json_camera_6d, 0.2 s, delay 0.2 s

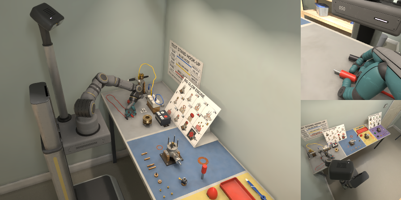R -134 125 1771, 27 96 8, -85 28 -45, 6, tips 15 26 90, 15 53 91, 5 36 62. Base. Camera 1108, 2 -82 -57
{"arm": {"position": [-0.134, 0.125, 1.771], "rotation": [0.452, -0.055, -0.890, -0.849, 0.280, -0.448], "gripper": 0.006, "thumb": [0.015, 0.026, 0.090], "index": [0.015, 0.053, 0.091], "middle": [0.005, 0.036, 0.062]}, "base": [0.000, 0.000, 0.000]}

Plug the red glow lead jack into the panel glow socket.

{"arm": {"position": [-0.134, 0.126, 1.772], "rotation": [0.452, -0.055, -0.890, -0.849, 0.280, -0.448], "gripper": 0.000, "thumb": [0.014, 0.028, 0.091], "index": [0.016, 0.046, 0.091], "middle": [0.005, 0.036, 0.063]}, "base": [0.000, 0.000, 0.000]}
